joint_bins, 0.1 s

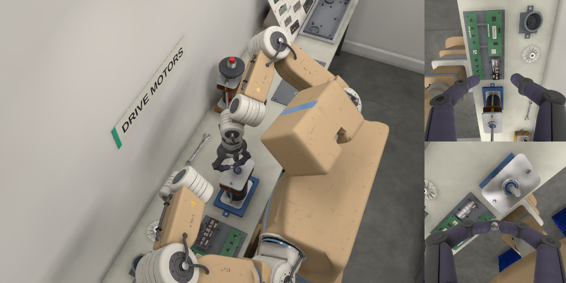R joints 130 -1 -97 110 -68 33 -20, 273 -36 275, 0 0 -100, -69 -72 0, 10, tips 0 -14 129, 0 13 130. L joints 144 31 -112 127 -69 40 5, 296 218 316, 0 0 -100, 100 1 0, 46, tips 0 31 146, 0 -31 146. Torso joints 488. Base. Camera 3 551 1388, 28 -48 -83, -89 -45 -4

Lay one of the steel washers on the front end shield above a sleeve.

122 126 125 130 130 120 130 0 128 128 128 128 128 128 128 128 128 128 128 128 128 93 128 128 128 128 128 128 128 128 128 128
